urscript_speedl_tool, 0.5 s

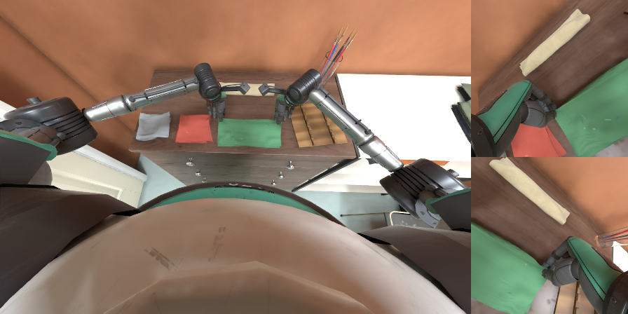R 167 525 378, -2 96 -27, 6 27 96, 0, tips 14 34 125, 21 48 125, 4 49 126, -13 47 122, -28 49 110. L -59 525 389, -2 96 -29, -7 -29 -96, 0, tips 15 -37 124, 21 -50 125, 4 -49 125, -13 -47 122, -28 -49 109. Base. Head 6 66. Camera 718, 0 93 38, 100 0 0

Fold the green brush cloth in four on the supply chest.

speedl(in_tool([0.001, 0.045, 0.018, 0.04, 0.00, 0.00]), a=5) # right
rq_move(254) # right
set_thumb([0.000, 0.000, 0.000]) # right
set_index([0.000, 0.000, 0.000]) # right
set_middle([0.000, 0.000, 0.000]) # right
set_ring([0.000, 0.000, 0.000]) # right
set_little([0.000, 0.000, 0.000]) # right
speedl(in_tool([-0.001, -0.047, 0.017, -0.04, 0.00, 0.00]), a=5) # left
rq_move(255) # left
set_thumb([0.000, 0.000, 0.000]) # left
set_index([0.000, 0.000, 0.000]) # left
set_middle([0.000, 0.000, 0.000]) # left
set_ring([0.000, 0.000, 0.000]) # left
set_little([0.000, 0.000, 0.000]) # left
set_base([0.000, 0.000, 0.000])
set_head([0.00, 0.00])
